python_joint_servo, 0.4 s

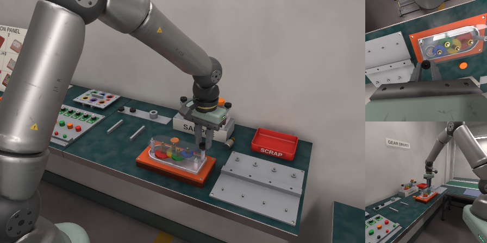R joints 43 29 -17 103 11 49 159, 322 -421 94, 0 0 -100, 70 72 0, 23. Torso joints 516. Base. Camera -342 -247 601, 83 -14 -54, -16 -99 0
arm.servo_j([0.750, 0.507, -0.295, 1.806, 0.185, 0.854, 2.780])
arm.gripper.move(0.023)
torso.move(0.516)
base.move(0.000, 0.000, 0.000)

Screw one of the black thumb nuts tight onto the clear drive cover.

arm.servo_j([0.762, 0.506, -0.281, 1.807, 0.178, 0.851, 2.724])
arm.gripper.move(0.019)
